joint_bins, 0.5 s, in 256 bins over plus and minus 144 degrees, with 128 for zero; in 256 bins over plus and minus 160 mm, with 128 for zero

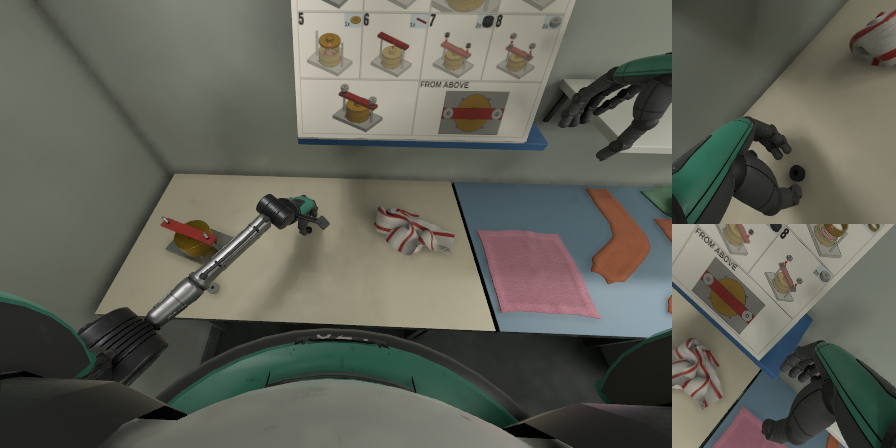R joints 12 61 19 119 69 -93 9, 419 -378 1193, 0 1 -100, 98 18 0, 65, tips 15 7 124, 21 86 126, 4 86 125, -13 87 122, -28 89 109. L joints 15 22 -37 91 12 -54 24, 480 104 817, 0 0 -100, -97 25 0, 41, tips 15 -19 124, 23 -75 125, 6 -74 126, -10 -40 66, -21 -39 60. Torso joints 384. Base. Head 2 55. Camera 79 3 1430, 55 2 -83, 4 -100 0

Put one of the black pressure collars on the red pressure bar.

128 128 128 128 128 128 128 172 128 128 128 128 128 128 128 128 128 128 128 128 128 128 128 128 127 128 124 127 131 128 108 128 128 128 128 128 128 128 128 128 128 128 128 128 128 128 128 128 128 128 128 128
